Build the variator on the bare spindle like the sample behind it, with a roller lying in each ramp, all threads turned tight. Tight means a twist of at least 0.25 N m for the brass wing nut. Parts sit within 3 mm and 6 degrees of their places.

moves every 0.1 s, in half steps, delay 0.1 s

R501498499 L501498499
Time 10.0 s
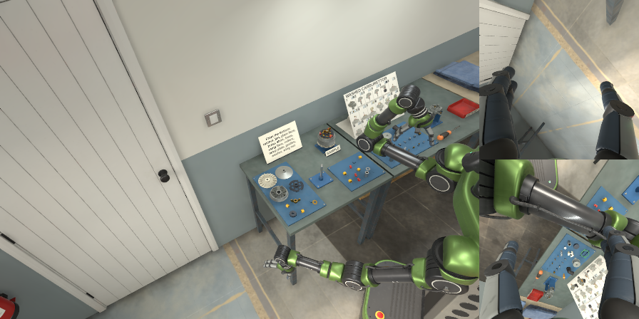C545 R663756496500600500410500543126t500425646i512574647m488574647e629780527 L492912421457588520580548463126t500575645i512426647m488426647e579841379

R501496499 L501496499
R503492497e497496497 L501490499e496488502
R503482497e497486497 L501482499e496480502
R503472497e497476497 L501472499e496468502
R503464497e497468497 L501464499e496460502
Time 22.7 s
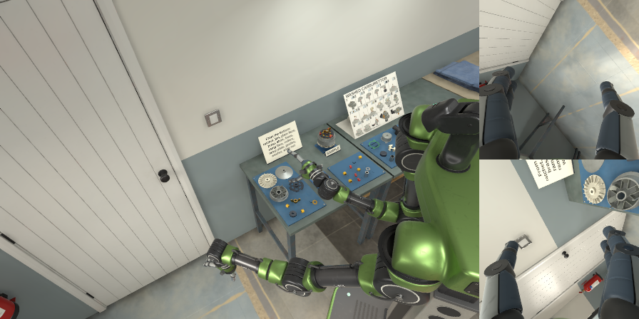C545 R526774494443542570495584446126t500425646i512574647m488574647e635787417 L427833391457588520580548463126t500575645i512426647m488426647e515763350

R526530513467544500500
R516550503462540498500
R507566495454534497500
R498578485450530493500
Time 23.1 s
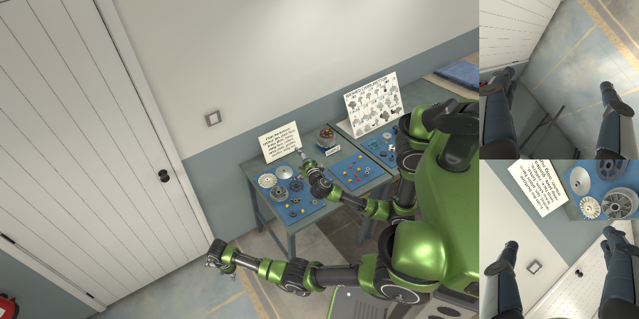C545 R530781496463557573479572434126t500425646i512574647m488574647e625788421 L427833391457588520580548463126t500575645i512426647m488426647e515763350

R492582476447526490500
R488582468447524490500
R485578460447522490500
R483570456448518489500
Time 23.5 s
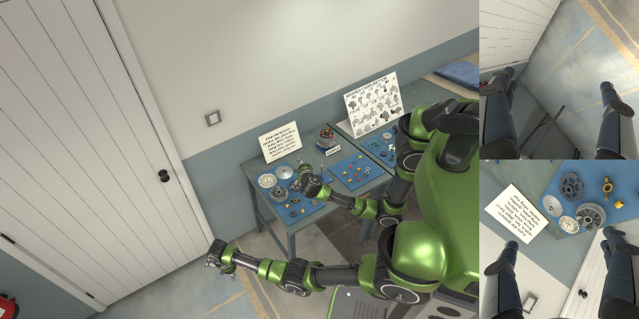C545 R529796491477579556470549418126t500425646i512574647m488574647e614788424 L427833391457588520580548463126t500575645i512426647m488426647e515763350

R484560451450514487500
R486552450453512487500
R486542450458512487500
R489532452461510487500
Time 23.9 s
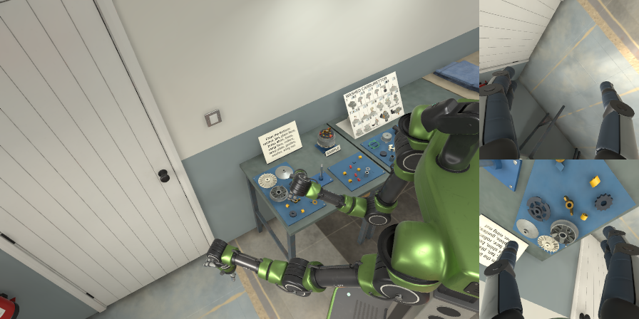C545 R526808482488594531465525410126t500425646i512574647m488574647e605787427 L427833391457588520580548463126t500575645i512426647m488426647e515763350

R490524454465506488500
R493518459468506490500
R494512465473504492500
R497508470478504491500
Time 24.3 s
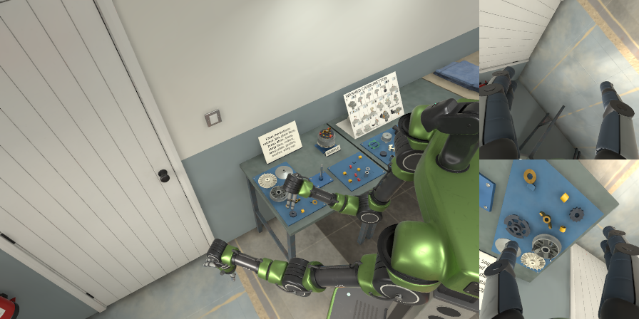C545 R524813474496599511462509408126t500425646i512574647m488574647e598786429 L427833391457588520580548463126t500575645i512426647m488426647e515763350

R497504476484502494500
R499504480488502495500
R498502487491500498500
R500500494496500499500
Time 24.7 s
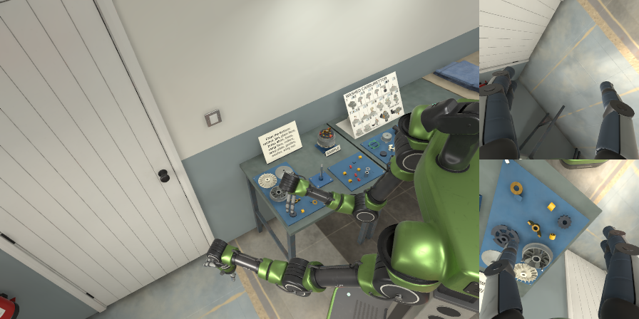C545 R523814469500600501461501408126t500425646i512574647m488574647e596785429 L427833391457588520580548463126t500575645i512426647m488426647e515763350

hold
hold
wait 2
R504498498
hold
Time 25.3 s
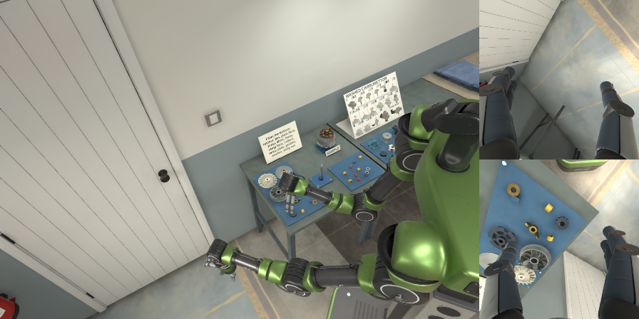C545 R523814469500600500461500408126t500425646i512574647m488574647e595785430 L427833391457588520580548463126t500575645i512426647m488426647e515763350

hold
hold
R501502499t500502500i500498500m500498500
R501508499t500511500i500489500m500489500
R501520499t500512500i500488500m500488500
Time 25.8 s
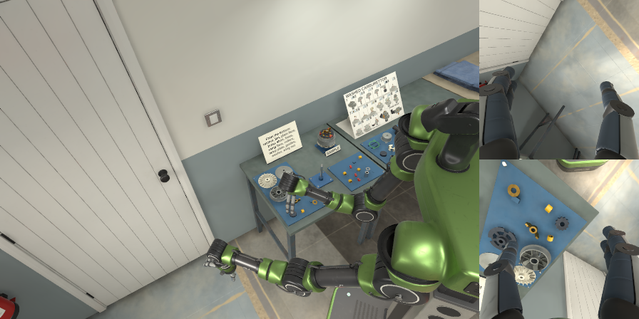C545 R523814469500600500461500408125t500428646i512570647m488570647e596785429 L427833391457588520580548463126t500575645i512426647m488426647e515763350

R501528499t500511500i500489500m500489500
R503538500t500510499i500490499m500490499
R501542499t500511500i500489500m500489500
R503542500t500511500i500489500m500489500
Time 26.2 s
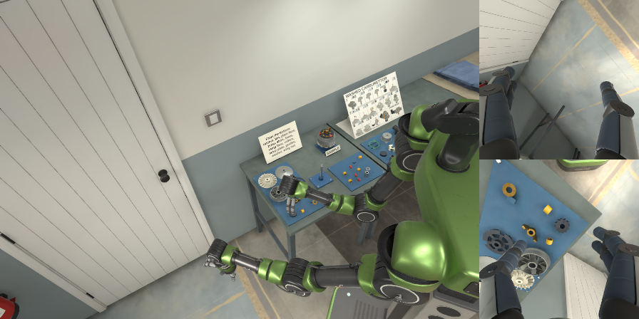C545 R523821469500600500461500408096t500443646i512556647m488556647e597785429 L427833391457588520580548463126t500575645i512426647m488426647e515763350

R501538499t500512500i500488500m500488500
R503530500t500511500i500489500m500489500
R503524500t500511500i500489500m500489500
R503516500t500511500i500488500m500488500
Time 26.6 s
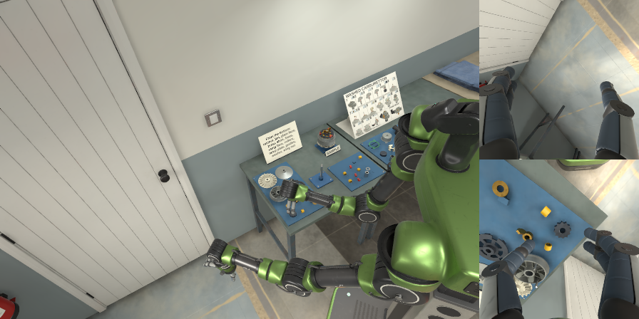C545 R523827469500600500461500408070t500456646i512543647m488543647e598786429 L427833391457588520580548463126t500575645i512426647m488426647e515763350

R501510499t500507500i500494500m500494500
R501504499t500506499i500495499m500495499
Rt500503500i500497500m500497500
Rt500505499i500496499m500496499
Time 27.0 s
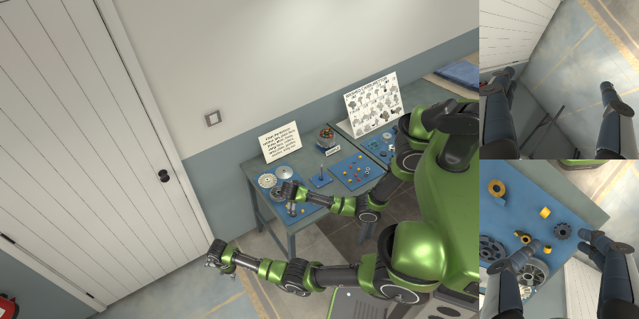C545 R523828469500600500461500408054t500464645i512535646m488535646e599786429 L427833391457588520580548463126t500575645i512426647m488426647e515763350

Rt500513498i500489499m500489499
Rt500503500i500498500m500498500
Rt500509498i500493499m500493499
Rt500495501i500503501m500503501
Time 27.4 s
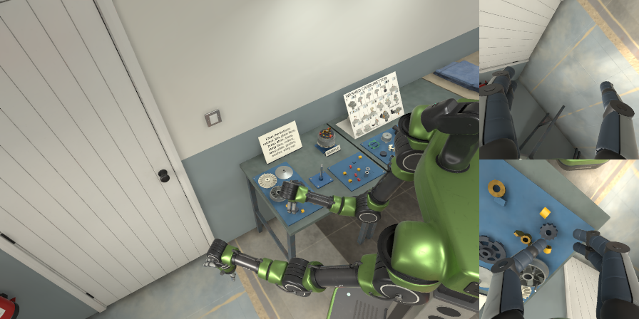C545 R523828469500600500461500408039t500472644i512529646m488529646e599786429 L427833391457588520580548463126t500575645i512426647m488426647e515763350

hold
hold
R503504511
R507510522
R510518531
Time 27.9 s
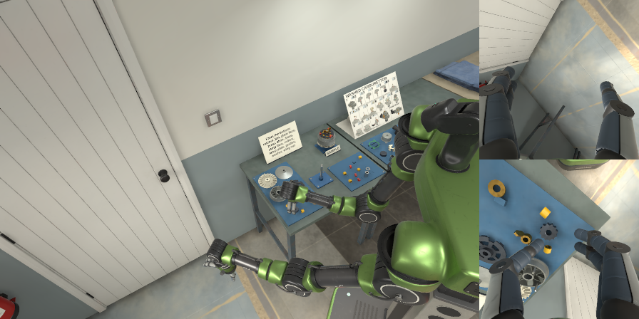C545 R524829470500600500461500408047t500467645i512532647m488532647e599786429 L427833391457588520580548463126t500575645i512426647m488426647e515763350

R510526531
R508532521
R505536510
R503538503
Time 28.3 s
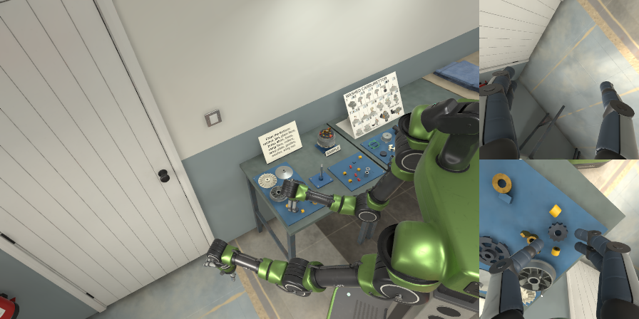C545 R525834475500600500461500408047t500467645i512532647m488532647e599786430 L427833391457588520580548463126t500575645i512426647m488426647e515763350

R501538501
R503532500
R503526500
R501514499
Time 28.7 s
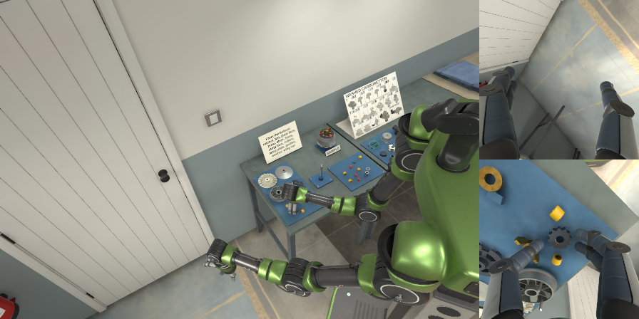C545 R525841475500600500461500408047t500467645i512532647m488532647e600786430 L427833391457588520580548463126t500575645i512426647m488426647e515763350

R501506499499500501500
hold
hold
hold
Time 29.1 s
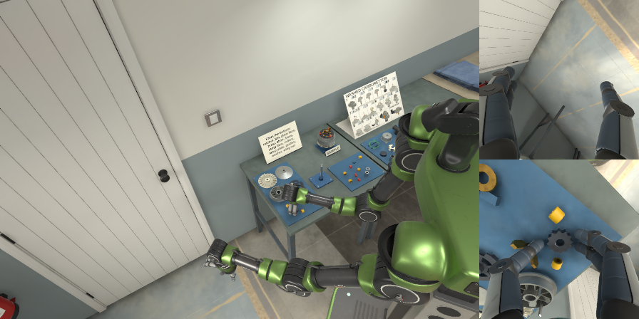C545 R525842475500600499461499408047t500467645i512531647m488531647e600786430 L427833391457588520580548463126t500575645i512426647m488426647e515763350

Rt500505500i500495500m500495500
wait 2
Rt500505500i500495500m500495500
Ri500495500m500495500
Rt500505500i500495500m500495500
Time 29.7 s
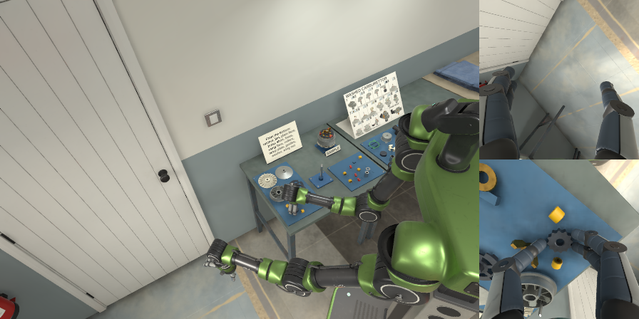C545 R525842475500600500461500408036t500473645i512526647m488525647e600786430 L427833391457588520580548463126t500575645i512426647m488426647e515763350

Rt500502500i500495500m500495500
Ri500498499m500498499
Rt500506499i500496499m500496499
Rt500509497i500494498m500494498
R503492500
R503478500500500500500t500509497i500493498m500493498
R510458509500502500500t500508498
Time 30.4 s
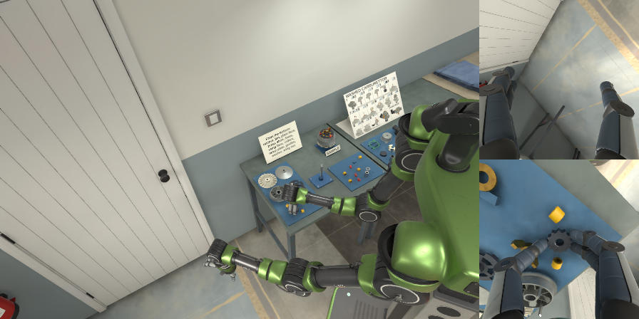C545 R525841475500600500461499408033t500474645i512524646m488524647e600786430 L427833391457588520580548463126t500575645i512426647m488426647e515763350

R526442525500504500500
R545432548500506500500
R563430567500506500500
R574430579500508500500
